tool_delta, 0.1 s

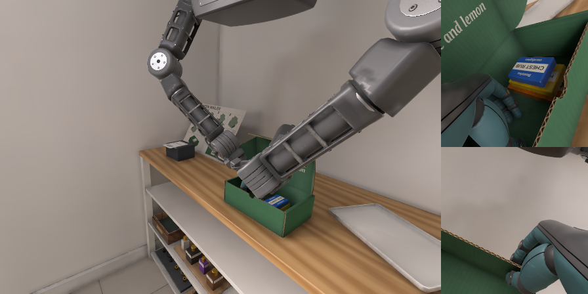R 211 168 607, 53 40 75, 31 -91 27, 0, tips 15 41 123, 20 54 124, 4 54 126, -13 54 122. L 128 388 669, 0 100 -1, -100 0 -10, 30, tips 12 -23 124, 23 -67 125, 6 -69 125, -10 -41 65. Base. Camera 1185, 1 29 96, 100 -3 0

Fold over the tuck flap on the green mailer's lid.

R494502523501500501500t503523488i500489496m500489495r501494498 L497501507501499500500t503498501i500498501m500500500r500500499
